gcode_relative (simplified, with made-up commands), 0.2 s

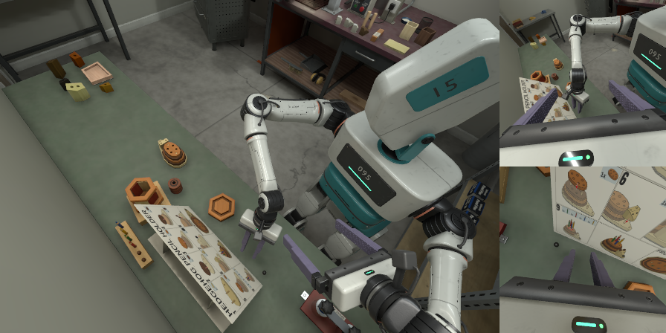R 523 -19 917, 32 19 -93, 51 -86 0, 37. L 435 79 1266, -11 -79 -60, -97 21 -10, 128. Base. Camera 676 126 1789, -32 -44 -84, -86 50 7

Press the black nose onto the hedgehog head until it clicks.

T1 G91 G1 X-7.6 Y44.8 Z-8.4 A-0.9 B0.9 C7.5 S37.2
